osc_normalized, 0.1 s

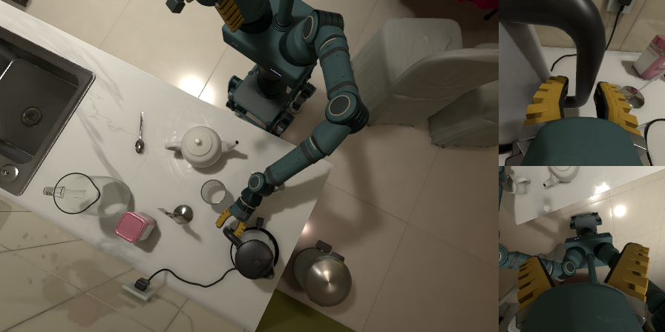R 393 12 518, 0 0 -100, 0 -100 0, 87. L 794 317 105, 94 -3 -34, -3 -100 0, 40. Camera 708 344 1124, -13 -9 -99, -59 81 0

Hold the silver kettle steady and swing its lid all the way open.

[0.000, 0.000, 0.000, 0.000, 0.000, 0.000, -1.00, 0.000, -0.001, 0.000, 0.000, 0.000, 0.000, 0.77]
